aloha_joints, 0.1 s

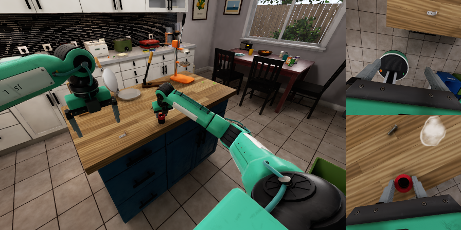R joints 50 45 -35 84 45 -89 34, 729 -436 52, 39 -11 -91, -26 -96 0, 43. L joints 103 4 -86 79 -78 97 -104, 571 -93 249, 0 0 -100, 0 -100 0, 110. Torso joints 668. Camera 126 -56 560, 64 -50 -58, -61 -79 0
[1.806, 0.075, -1.498, 1.382, -1.358, 1.700, -1.811, 1.00, 0.877, 0.777, -0.618, 1.470, 0.780, -1.552, 0.595, 0.39, 0.668]

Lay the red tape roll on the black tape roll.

[1.806, 0.075, -1.498, 1.382, -1.358, 1.700, -1.811, 1.00, 0.865, 0.773, -0.624, 1.462, 0.769, -1.539, 0.595, 0.31, 0.668]
